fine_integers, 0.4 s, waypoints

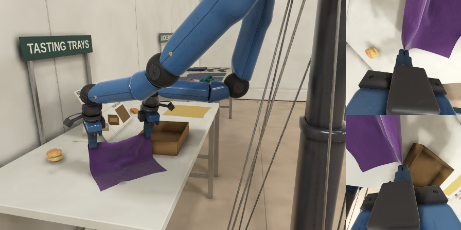R 514 -150 121, 24 -24 -94, 66 -67 34, 2. L 679 14 122, 25 -24 -94, -66 66 -34, 2. Base. Camera 76 893 531, 28 -92 -28, -96 -29 -2
51415,-15041,12136,26007,10760,1877,222,67852,1427,12245,-11356,27394,-4798,220,0,0,0

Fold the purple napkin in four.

51010,-14608,11761,26013,10756,1873,401,67289,1999,11855,-11353,27400,-4794,404,10,38,1
